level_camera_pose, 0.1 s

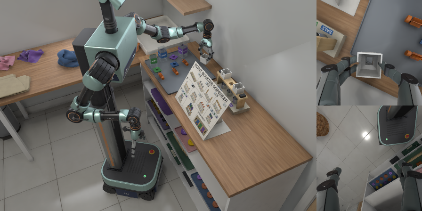R -191 1275 946, -2 99 -11, 30 11 95, 126, tips 0 -75 146, 12 74 147, -12 74 147. L 279 1164 1646, -4 98 -17, -70 10 71, 46, tips 0 31 145, 12 -32 146, -12 -32 146. Base. Camera 1315, -4 71 71, 100 6 0
R452819487498599489530511595126t500500500i500500500m500500500 L570791662496598483430510571046t500500500i500500500m500500500 B500500500

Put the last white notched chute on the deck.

L573782648504598479422516561031t500483495i500514497m500514497
